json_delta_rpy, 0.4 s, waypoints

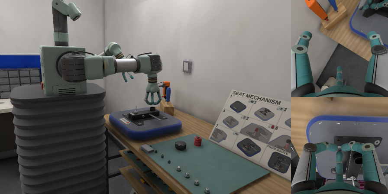R 571 66 109, 7 3 -100, -42 -91 -6, 12, tips 0 -14 132, 12 7 133, -12 7 132. L 536 306 266, 50 -31 -81, -50 -86 1, 142, tips 0 82 147, 71 -41 147, -71 -41 147. Base. Camera -96 -1061 479, 46 85 -24, 88 -47 3

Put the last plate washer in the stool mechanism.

{"right": {"position": {"x": -0.4, "y": 4.2, "z": -28.4}, "rotation": {"roll": -1.5, "pitch": 3.9, "yaw": 1.5}, "grip": 0.00, "thumb": {"thumb_x": 0.0, "thumb_y": 3.7, "thumb_z": -2.8}, "index": {"index_x": -5.0, "index_y": -2.9, "index_z": -3.1}, "middle": {"middle_x": 5.1, "middle_y": -2.6, "middle_z": -3.8}}, "left": {"position": {"x": -0.1, "y": -0.7, "z": 0.2}}, "base": {"forward": 0.0, "left": -0.1, "turn_left": 0.0}}
